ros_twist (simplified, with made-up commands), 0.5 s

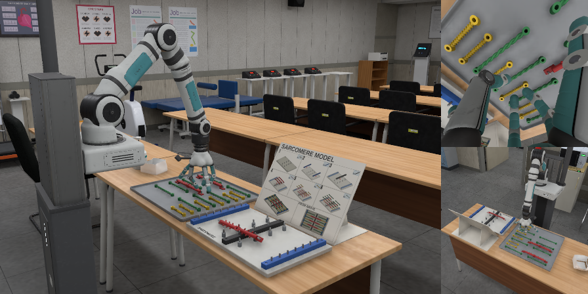R 492 109 804, -1 -1 -100, 100 9 -1, 32, tips 0 -24 147, 113 -37 129, 14 19 147, -14 19 146, -112 -36 130. Base. Camera -332 -1441 1404, 50 83 -24, 86 -51 -1

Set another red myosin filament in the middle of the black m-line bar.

twist: {linear: {x: 0.043, y: 0.236, z: -0.003}, angular: {x: 0.01, y: -0.02, z: 0.00}}
gripper: {position: 0.032}
thumb: {thumb_x: 0.000, thumb_y: 0.000, thumb_z: 0.000}
index: {index_x: 0.000, index_y: 0.000, index_z: 0.000}
middle: {middle_x: 0.000, middle_y: 0.000, middle_z: 0.000}
ring: {ring_x: 0.000, ring_y: 0.000, ring_z: 0.000}
little: {little_x: 0.000, little_y: 0.000, little_z: 0.000}
cmd_vel: {linear: {x: 0.000, y: 0.000}, angular: {z: 0.000}}
